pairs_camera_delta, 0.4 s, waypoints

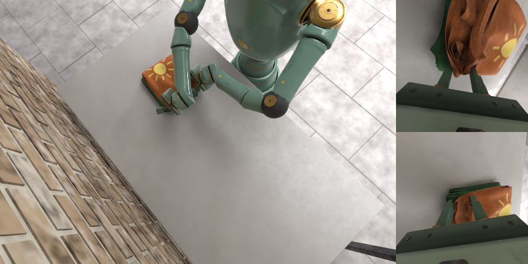R -139 -129 1217, -40 -1 91, -63 -73 -29, 40. L -22 -241 1246, -36 -7 93, -62 -72 -30, 39. Base. Camera 1979, -6 -30 -95

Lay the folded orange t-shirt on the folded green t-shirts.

R: position x=-2 y=-5 z=-12 rotation rx=-1.1 ry=+1.1 rz=-0.3 grip=+16 | L: position x=-2 y=-4 z=-11 rotation rx=-1.4 ry=+0.9 rz=-0.2 grip=+17 | base forward=+0 left=+0 turn_left=+0.0
